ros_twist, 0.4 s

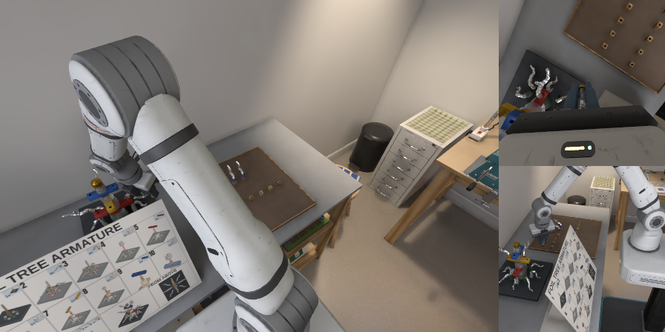R 568 92 152, 12 -23 -97, -82 -57 4, 13. Base. Camera -10 104 781, 57 -39 -72, -57 -82 0

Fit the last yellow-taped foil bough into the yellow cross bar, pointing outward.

twist: {linear: {x: 0.005, y: 0.158, z: 0.041}, angular: {x: 0.05, y: -0.04, z: 1.12}}
gripper: {position: 0.012}
cmd_vel: {linear: {x: 0.000, y: 0.000}, angular: {z: 0.000}}
